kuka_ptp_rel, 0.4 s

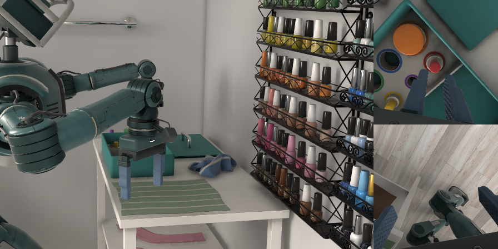R joints 93 84 -79 129 -80 101 -89, 319 -337 868, 0 0 -100, -70 -71 0, 110. L joints 64 69 -50 77 75 -99 37, 475 523 822, 7 4 -100, 56 -83 1, 22. Torso joints 235. Base. Camera 129 -1584 1273, 22 95 -20, 98 -22 2

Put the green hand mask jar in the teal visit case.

R: PTP_REL {A1 0.01, A2 -0.03, A3 0.01, A4 0.02, A5 0.01, A6 0.02, A7 0.05}
L: PTP_REL {A1 0.51, A2 -0.06, A3 0.24, A4 -0.01, A5 -0.05, A6 -0.73, A7 -0.03}
SET_base({forward 0.0, left 0.5, turn_left 0.00})
